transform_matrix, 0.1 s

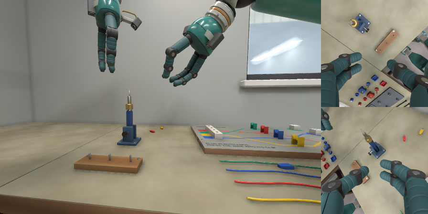R 515 19 184, 19 65 -74, 75 -58 -32, 19, tips 0 -19 146, 12 18 147, -12 17 146. L 469 171 211, -1 1 -100, -80 -60 0, 45, tips 0 31 145, 12 -30 146, -12 -31 146. Base. Camera 188 11 122, 99 12 -6, 12 -99 0
right matrix: 0.634 0.750 0.186 0.515 0.497 -0.580 0.646 0.019 0.592 -0.317 -0.740 0.184; gripper: 0.019; thumb: 0.000 -0.019 0.146; index: 0.012 0.018 0.147; middle: -0.012 0.017 0.146
left matrix: 0.601 -0.799 -0.007 0.469 -0.799 -0.601 0.012 0.171 -0.013 -0.002 -1.000 0.211; gripper: 0.045; thumb: 0.000 0.031 0.145; index: 0.012 -0.030 0.146; middle: -0.012 -0.031 0.146
base: 0.000 0.000 0.000

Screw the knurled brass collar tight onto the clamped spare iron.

done
